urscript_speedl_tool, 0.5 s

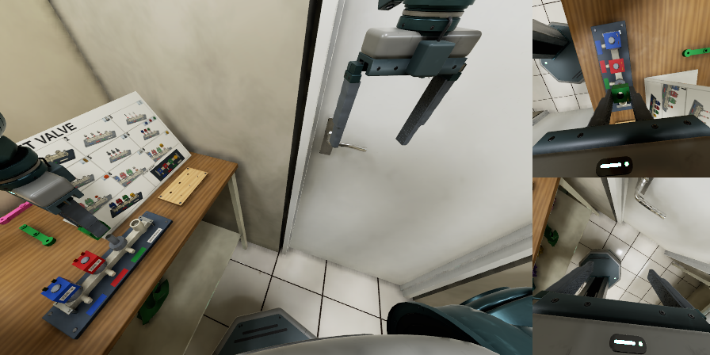R 204 197 299, 0 100 0, 100 0 6, 128. L -402 373 203, -1 100 0, -94 -1 35, 37. Base. Camera 512, 0 72 70, 100 0 0

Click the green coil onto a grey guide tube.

speedl(in_tool([-0.001, -0.001, 0.000, 0.00, 0.00, 0.00]), a=5) # right
rq_move(0) # right
speedl(in_tool([0.001, -0.001, 0.017, 0.00, -0.01, -0.01]), a=5) # left
rq_move(255) # left
set_base([0.000, 0.000, 0.000])
